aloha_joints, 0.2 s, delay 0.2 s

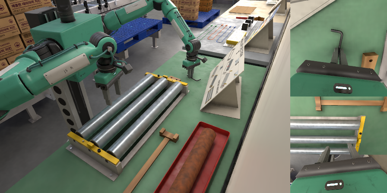R joints 104 62 -86 119 104 -101 -122, 479 -297 1083, 1 0 -100, 0 -100 0, 60. L joints -66 144 34 88 116 -52 -2, 644 333 852, 0 0 -100, -57 -82 0, 6. Torso joints 603. Base. Camera 856 -779 1517, -36 72 -59, 91 41 -6
[-1.154, 2.506, 0.596, 1.529, 2.026, -0.910, -0.035, 0.05, 1.823, 1.085, -1.497, 2.076, 1.811, -1.766, -2.126, 0.55, 0.603, 0.000, 0.000, 0.000]

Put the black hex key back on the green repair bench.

[-1.158, 2.507, 0.595, 1.527, 2.026, -0.909, -0.035, 0.22, 1.823, 1.083, -1.497, 2.072, 1.811, -1.767, -2.128, 0.55, 0.602, 0.000, 0.000, 0.000]
